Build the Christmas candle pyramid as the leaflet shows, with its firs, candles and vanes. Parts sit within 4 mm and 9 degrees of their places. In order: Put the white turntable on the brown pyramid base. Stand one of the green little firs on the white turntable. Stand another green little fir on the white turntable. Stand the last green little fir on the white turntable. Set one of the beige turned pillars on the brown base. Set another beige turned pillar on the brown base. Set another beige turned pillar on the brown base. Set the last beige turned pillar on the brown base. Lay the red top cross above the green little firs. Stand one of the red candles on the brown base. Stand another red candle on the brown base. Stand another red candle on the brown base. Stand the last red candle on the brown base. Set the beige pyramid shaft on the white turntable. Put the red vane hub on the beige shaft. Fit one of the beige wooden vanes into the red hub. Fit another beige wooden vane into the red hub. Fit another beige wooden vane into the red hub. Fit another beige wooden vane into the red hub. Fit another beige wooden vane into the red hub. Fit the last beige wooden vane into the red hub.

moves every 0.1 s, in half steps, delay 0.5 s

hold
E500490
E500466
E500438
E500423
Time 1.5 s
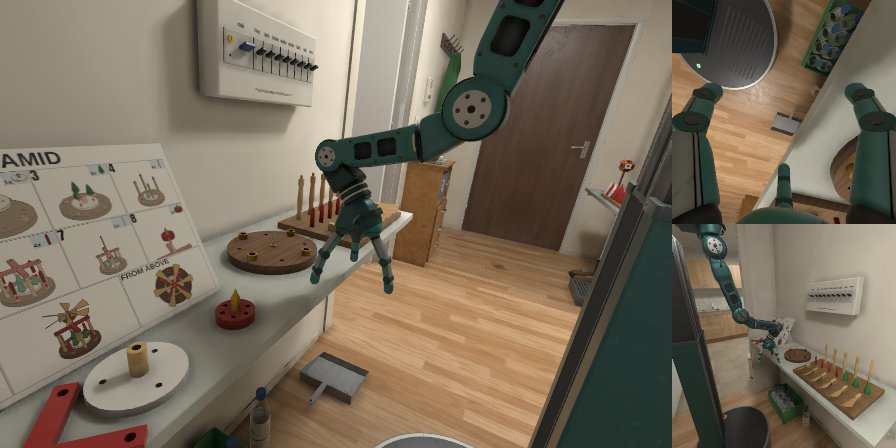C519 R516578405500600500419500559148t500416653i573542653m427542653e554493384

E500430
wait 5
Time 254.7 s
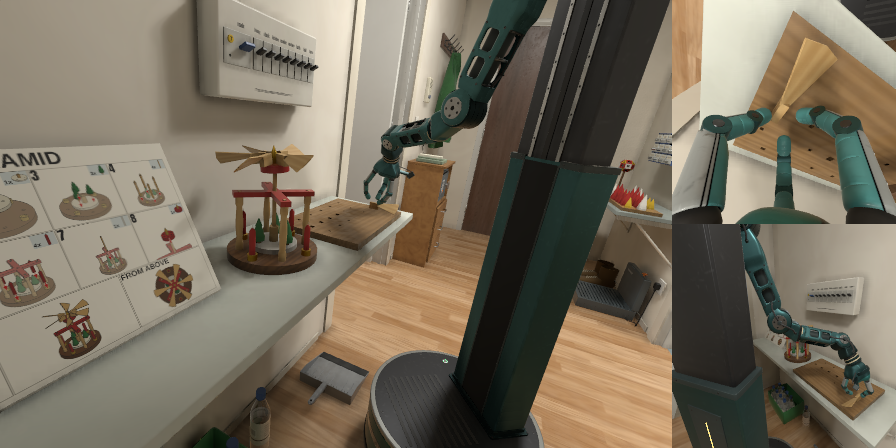C519 R545571547478597511453500412035t500474652i522513653m478513653e581489473

Ri495497500m505497500
Ri495497500m505497500
Ri494497500m505497500
Ri494497499m505497499
Ri494496499m506497499
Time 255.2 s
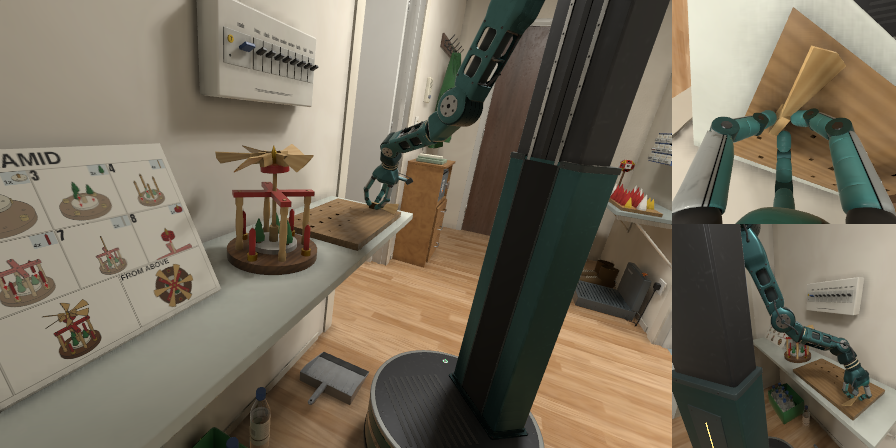C519 R544576547477597512453500412020t500481653i516509653m485509653e580489475

Rt500502499i497498498m502499498
Rt500507497i494496496m506496496
Rt500511496i489494493m511494493
R500498500t500512495i487492491m513492492
R500482500
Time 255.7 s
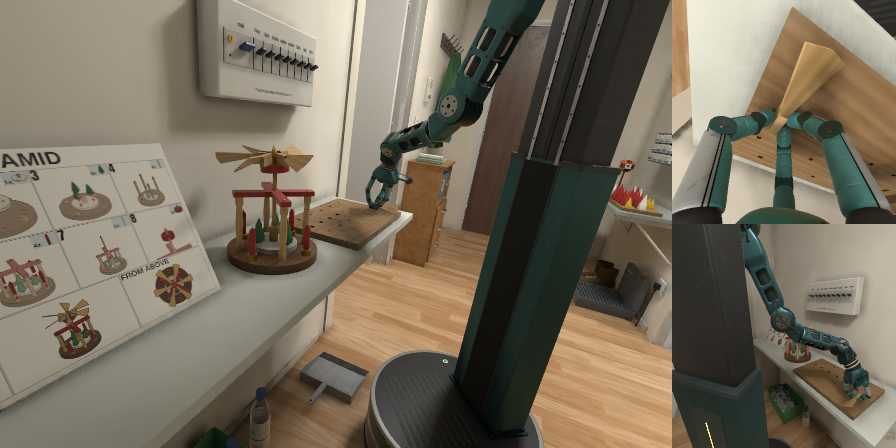C519 R544576547478597512453500412012t500478653i509505653m491505653e580489475

R499466498
R498452494m512493492
R495444485499496498500
R485434465499492498500
R476430445497488499500
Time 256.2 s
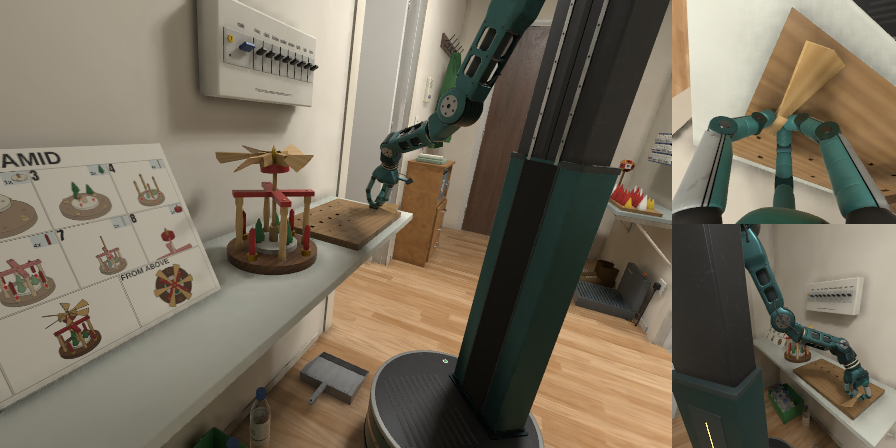C519 R544576547478597512453500412007t500480652i506504652m494504652e580489475

R468434427499484498500
R464442417499482498500
R461448410499480498500
R459450411499480498500
R458454409499480498500
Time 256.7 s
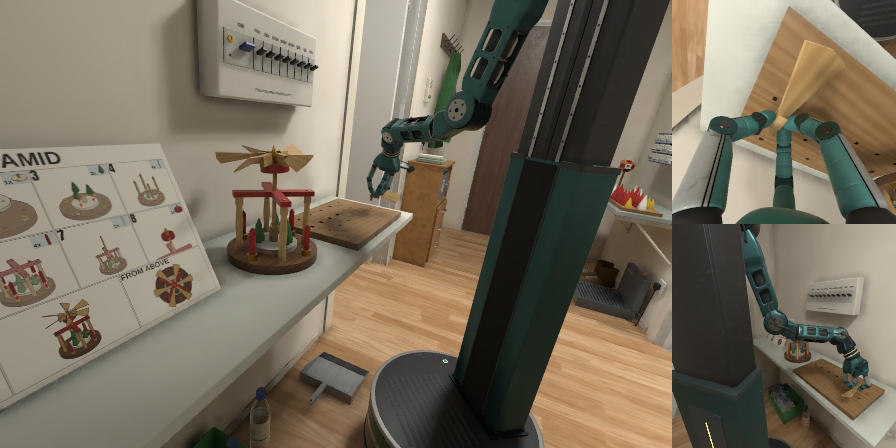C519 R543563543478597511456500410006t500480652i506503652m494504651e584491468

R458454409497480499500
R458454409497480499500
R458454409499480498500
R458454409499480498500
R458454409499480498500
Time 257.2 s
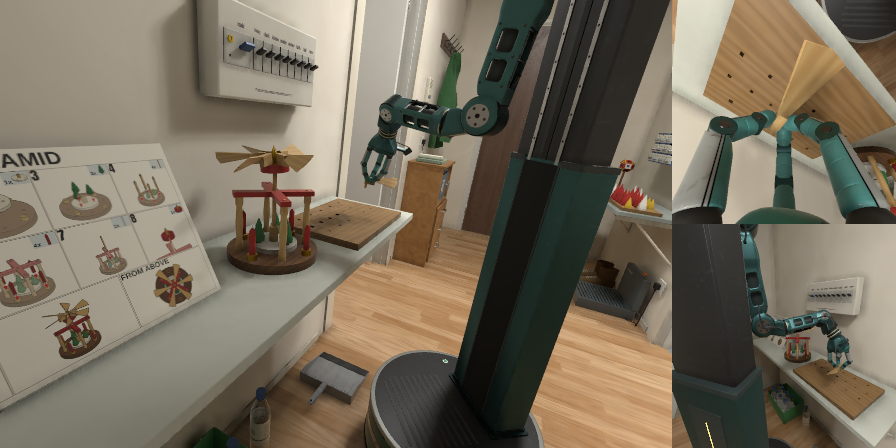C519 R534547522478597508470501405006t500480652i506503652m494504651e590493456

R458454409498480501500
R458454409498480501500
R458454409497480499500
R456454410499480498500
R456454410500480500500
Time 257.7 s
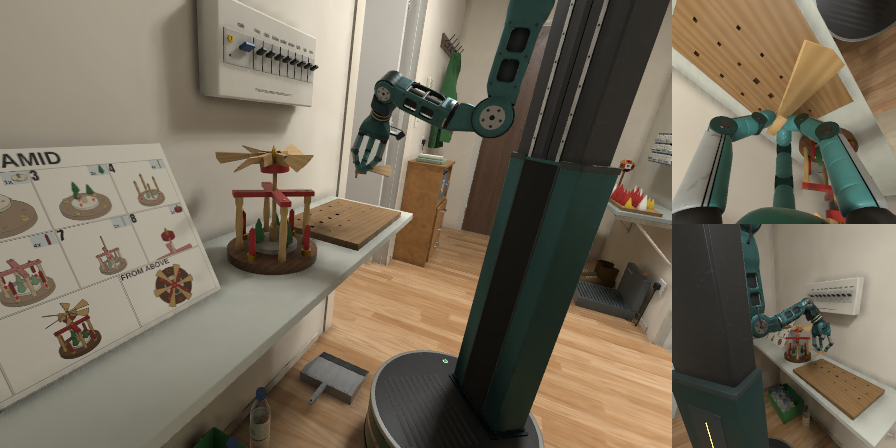C519 R523535498479598505487502401006t500480652i506503652m494504651e592494452

R458456407498480501500
R457458405498480501500
R458466407497480499500
R465486419497484499500
R472510436497488499500
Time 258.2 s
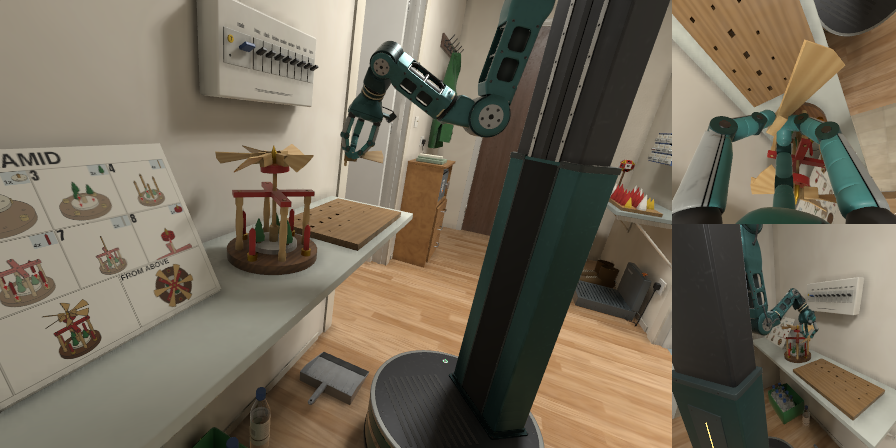C519 R513523474479598501505502400006t500480652i506503652m494504651e586493451

R482530460
R492538482
R498528494
R500510500498500501500
hold
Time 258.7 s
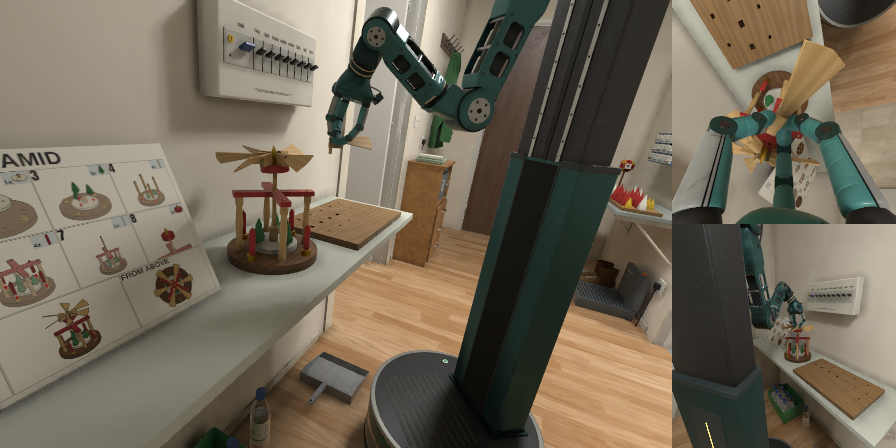C519 R502514451479598497522502402006t500480652i506503652m494504651e574491446

hold
R477492492499502498500
R452484486501506497500
R437480480504508498500
R435486480506508498500
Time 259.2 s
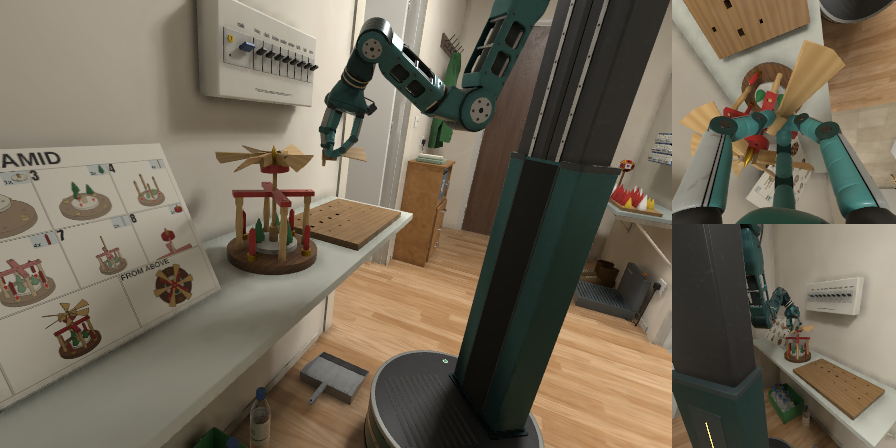C519 R499521445480598495524501403006t500480652i506503652m494504651e574491445

R437490480503508497500
R442494482503508497500
R450500485504506498500
R460506489503504501500
R478512494
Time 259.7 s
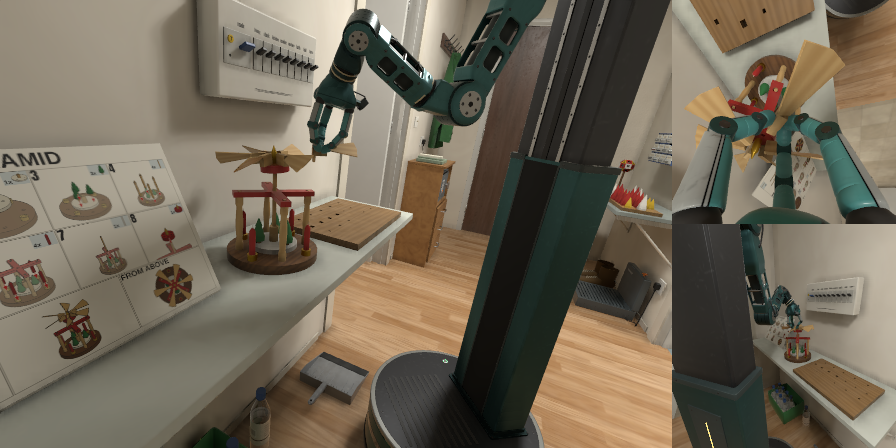C519 R492518443481598497521501402006t500480652i506503652m494504651e565488443

R495516498500502500500
R502518499
R502516499
hold
hold
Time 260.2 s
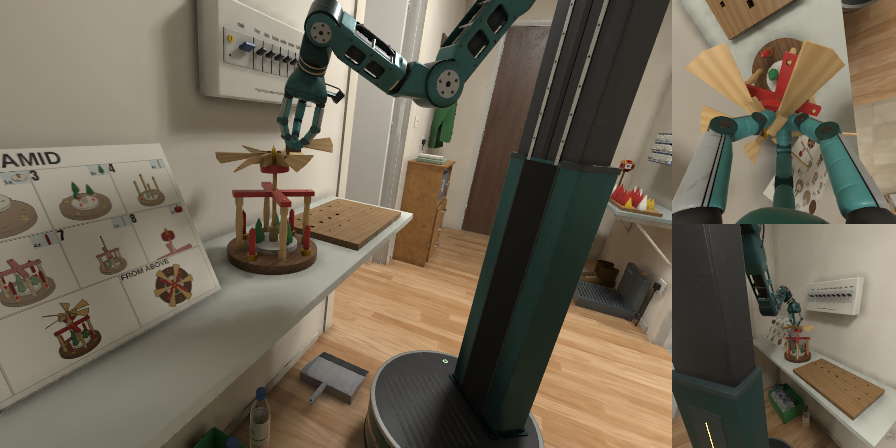C519 R477517439483599501515504401006t500480652i506503652m494504651e551480438

hold
hold
hold
R503510501
R504518500
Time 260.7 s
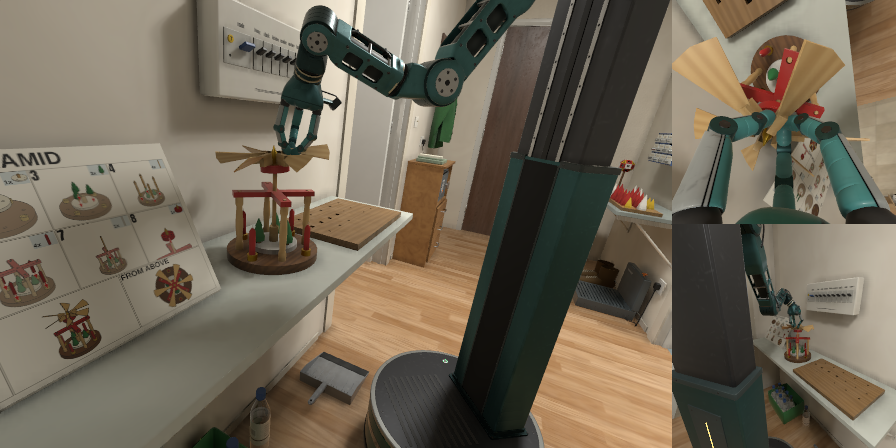C519 R477521438483599501514504401006t500480652i506503652m494504651e551480438

R505514502499500503500
R505506502499500507500
R504502500
R502500499499500503500
hold
hold
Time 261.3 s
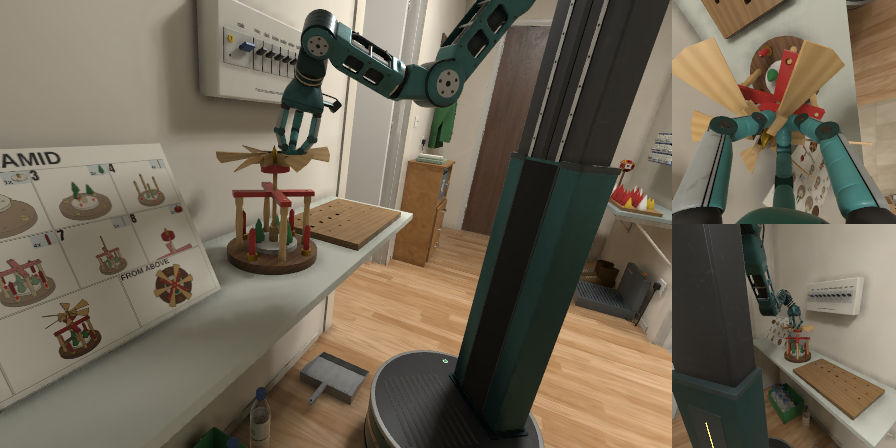C519 R477523439483599501514504401006t500480652i506503652m494504651e552480438

R500500500
hold
Rt500509496i491495494m509495494
Rt500503499i497498498m503498498
Rt500499500i501500500m499500500
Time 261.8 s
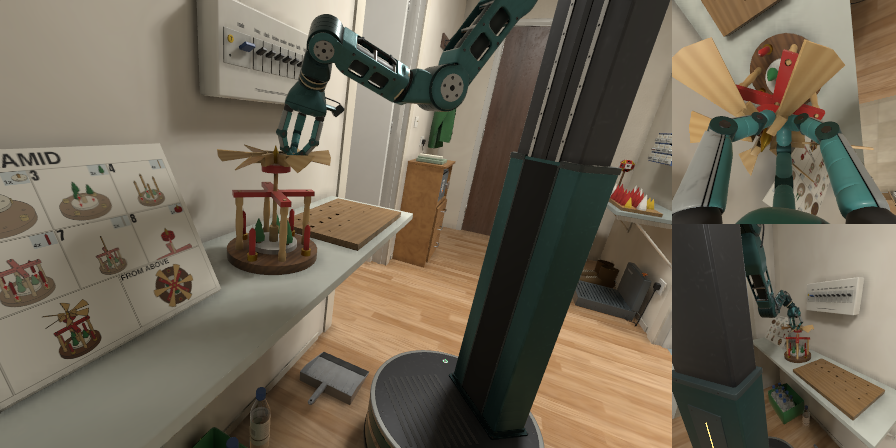C519 R478524439480598500514503401006t500480652i506503652m494504651e554482439

Rt500499500i501501500m499501500
Rt500498500i502501500m498501500
Rt500498500i502501500m498501500
Rt500495499i506504500m493504500
R503500501t500492499i514508500m484509500
R503498503t500494500m487508501
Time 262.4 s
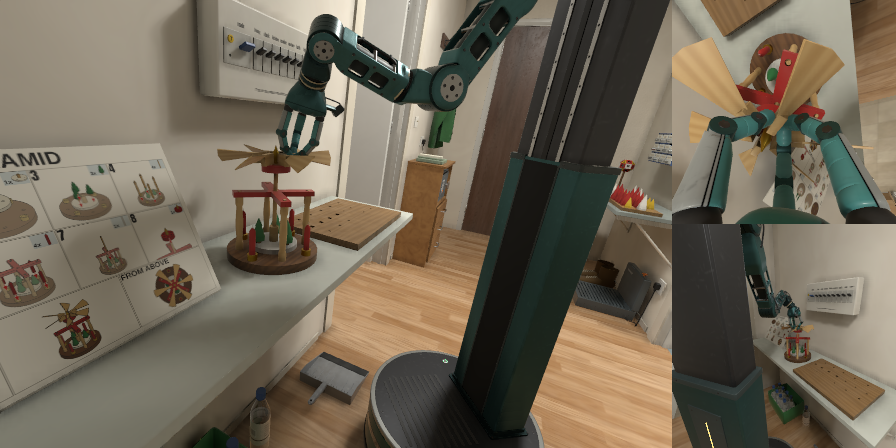C519 R478524439480598500514503401008t500478653i507504652m493504652e554482439

R506494504t500498500
R511486504t500502501i504502501
R512478503t500504500
R515470504t500504500
R523462514502498499500
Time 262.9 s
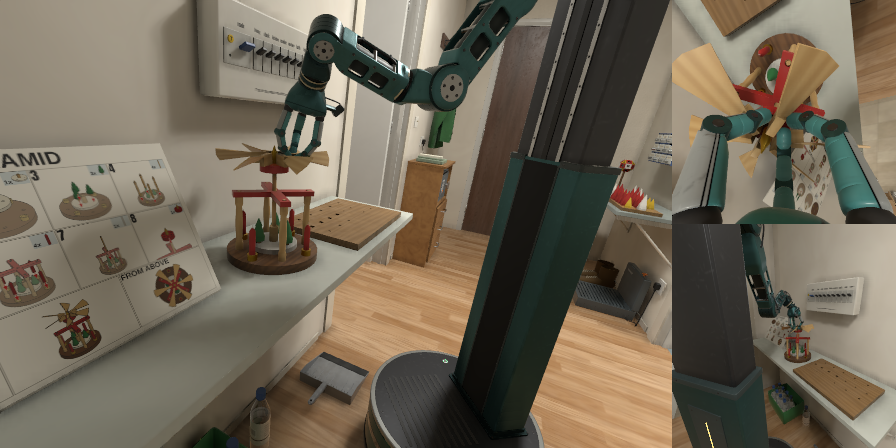C519 R478524439480598500514503401022t500473652i513508652m487508651e554482439

R535460526502496499500
R549464542501492497500
R561472556501488497500
R569484568502486499500
R571498574504484500500
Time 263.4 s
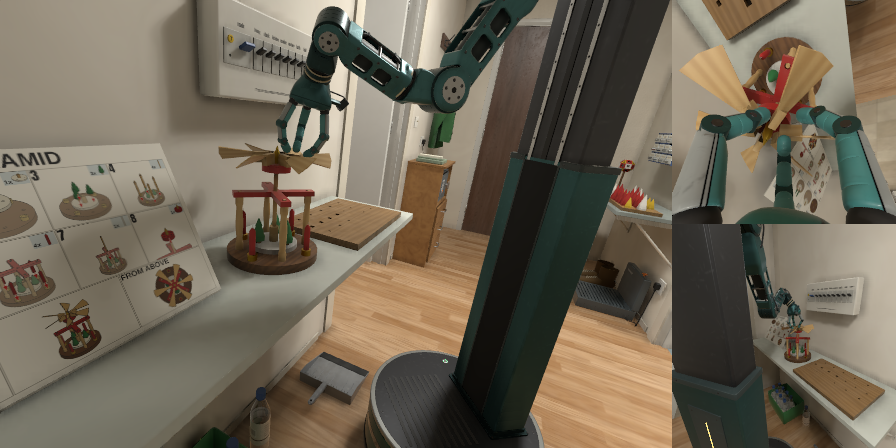C519 R480519440479598500514503401036t500473652i522513653m478513652e555483439

R573510577504484500500
R572516580504484500500
R572518580504484500500
R572518580504482500500
R572520580504482500500
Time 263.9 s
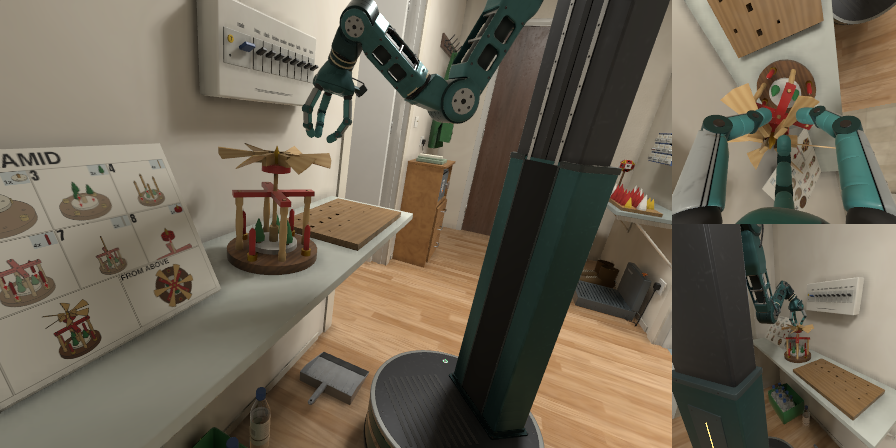C519 R494511451480598500522504403035t500474652i522513653m478513652e566488445

R568520575504484500500
R556516563504488500500
R541510545504492500500
R521506524
hold
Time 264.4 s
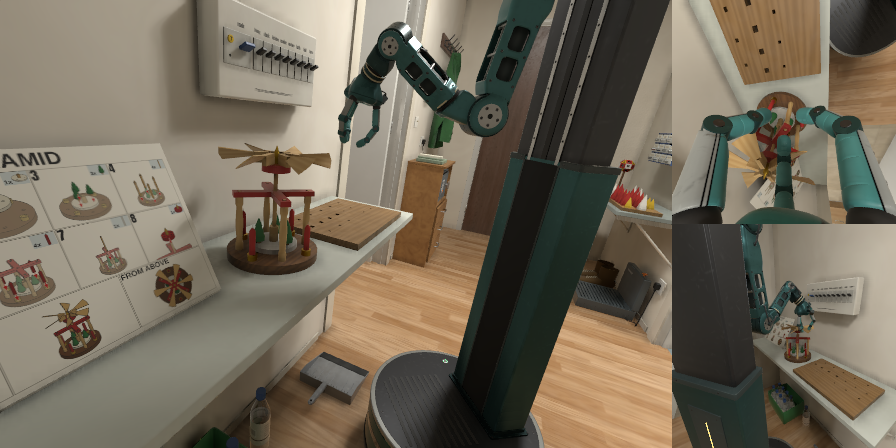C519 R513515472480598500537508407035t500474652i522513653m478513652e588493451

R500502500500500500500
hold
hold
hold
hold
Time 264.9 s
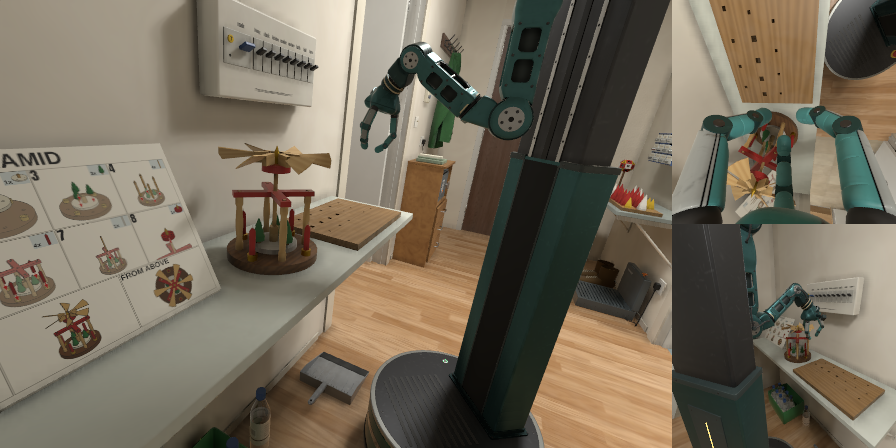C519 R526518486480598500546510412035t500474652i522513653m478513652e600494449

hold
hold
hold
hold
hold
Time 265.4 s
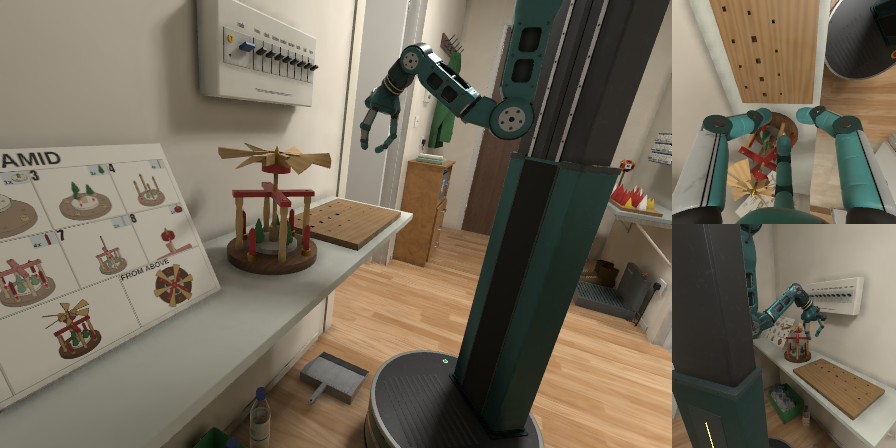C519 R526518486479598500546510412035t500474652i522513653m478513652e601494449

hold
hold
hold
hold
hold
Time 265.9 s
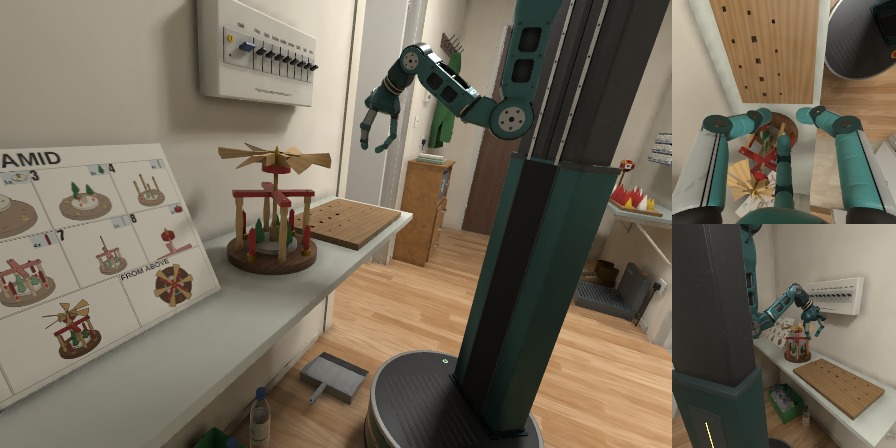C519 R526518486480598500546510412035t500474652i522513653m478513652e601494449

done
